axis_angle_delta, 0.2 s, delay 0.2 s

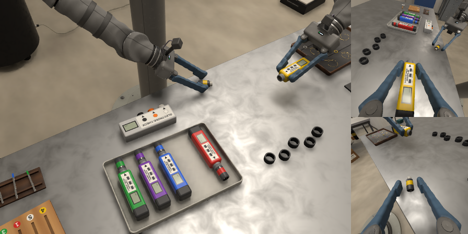R 520 147 823, 10 83 -56, 99 -12 0, 45. L 566 399 880, 40 -73 -56, -88 -48 0, 34. Camera 1248 -18 1566, -62 7 -78, 11 99 0

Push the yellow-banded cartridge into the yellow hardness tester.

right position: 0.0 0.0 0.0; rotation: -0.75 0.02 0.66 0.1; gripper: 0.5
left position: 0.0 0.0 0.0; gripper: 2.4
